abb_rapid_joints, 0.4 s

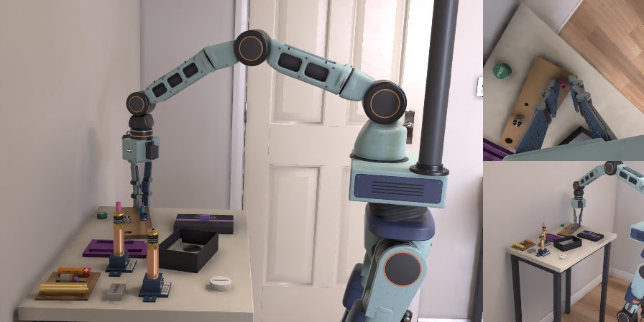R joints -2 64 -4 59 4 57 21, 682 1 38, 0 0 -100, -38 -92 0, 22. Torso joints 441. Base. Camera 104 1507 498, 18 -96 -21, -98 -20 3
MoveAbsJ [-2.1,64.5,-3.8,58.6,3.7,57.0,20.9], vmax, fine, tool0;
g_MoveTo 21.6;
Set_torso [440.9];
Set_base [0.0,0.0,0.0];

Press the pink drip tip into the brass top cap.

MoveAbsJ [-2.1,64.6,-3.7,58.7,3.7,56.7,20.9], vmax, fine, tool0;
g_MoveTo 0.0;
Set_base [-0.3,0.2,0.0];
